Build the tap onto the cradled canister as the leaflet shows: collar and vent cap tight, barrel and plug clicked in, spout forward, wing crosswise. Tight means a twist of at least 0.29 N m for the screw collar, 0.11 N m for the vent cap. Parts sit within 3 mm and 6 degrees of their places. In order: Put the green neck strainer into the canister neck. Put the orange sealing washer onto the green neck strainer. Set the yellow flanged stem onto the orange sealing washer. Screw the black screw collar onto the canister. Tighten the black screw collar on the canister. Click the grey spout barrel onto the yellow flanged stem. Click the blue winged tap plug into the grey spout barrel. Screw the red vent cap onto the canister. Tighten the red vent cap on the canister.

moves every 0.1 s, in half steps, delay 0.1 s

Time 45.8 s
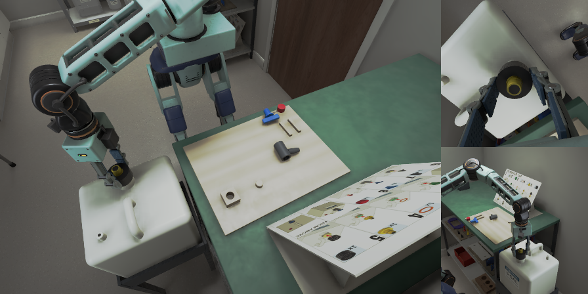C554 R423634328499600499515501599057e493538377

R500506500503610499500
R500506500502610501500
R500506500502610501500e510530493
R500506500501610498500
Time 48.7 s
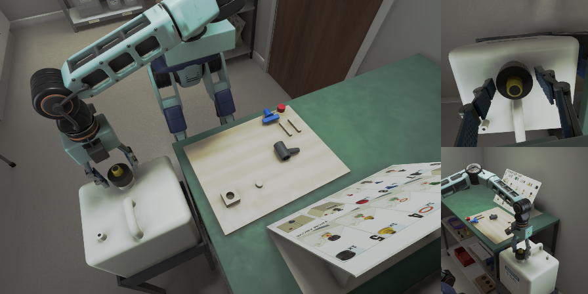C554 R423635328499600500578500563074e495545375

R501498498500396500500e494482504
R500500500500398500500
R500500500500398500500
R497500501498398499500
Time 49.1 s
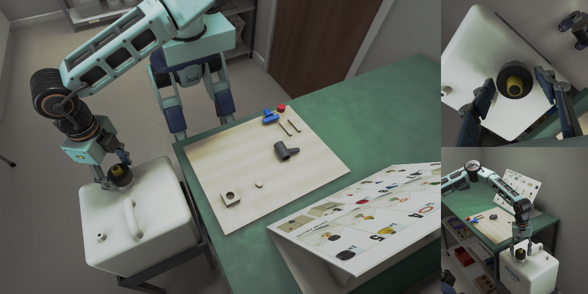C554 R423635328500600500509500600074e493541376

R500500500498398499500
R500500500500396500500
R500498500499396502500e489480506
R500498500500396500500
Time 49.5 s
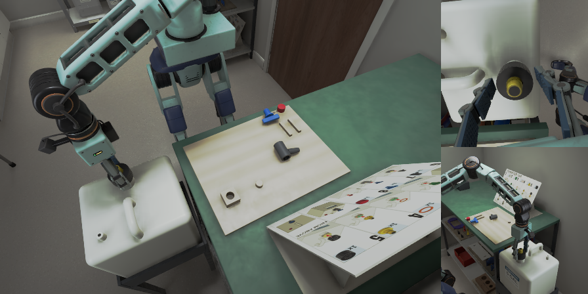C554 R423635328500600500435500576074e490535377

R500500500500398500500
R501500498498398499500
R500500500498398499500
R500498500500396500500
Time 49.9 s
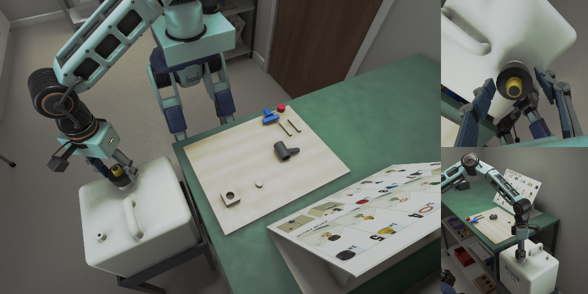C554 R423635328501600500400501509074e486530379

R500498500499398502500
R500500500500396500500
R499500502500396500500e478482505
R498500499500396500500
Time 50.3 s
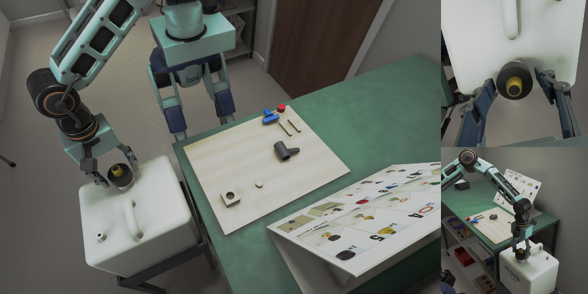C554 R423635328500600500424500435074e481524381

R500500500500398500500
R500500500498396499500
R500498500498396499500
R500498500500398500500
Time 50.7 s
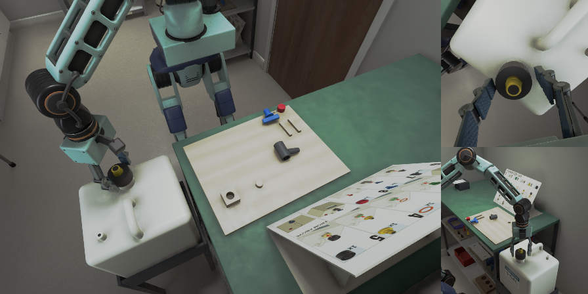C554 R423635328501600500493500400074e475520382

R500500500500410500500
R500500500500426500500
R500500500500438500500
R500500500500446500500e464482512
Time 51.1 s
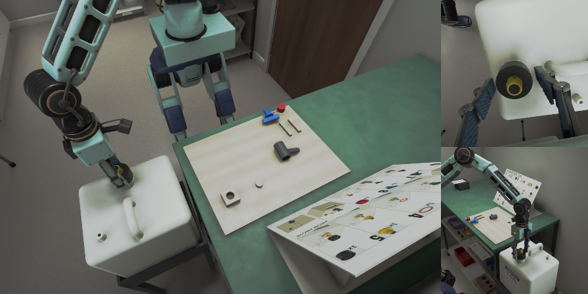C554 R423635328500600500554500416074e469516384

R499500502500466500500e463482513
hold
hold
R501500498
